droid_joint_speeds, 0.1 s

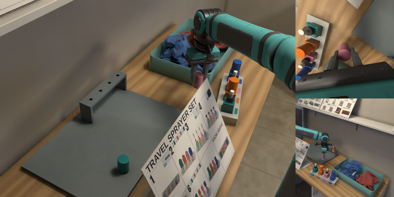R joints 30 -4 106 0 78 1, 538 -276 156, 0 1 -100, 52 85 1, 34. Base. Camera 78 595 824, 48 -61 -63, -75 -65 5

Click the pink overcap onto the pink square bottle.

[0.45, 0.10, -0.17, 0.00, 0.07, -0.45, 0.75, 0.000, 0.000, 0.00]
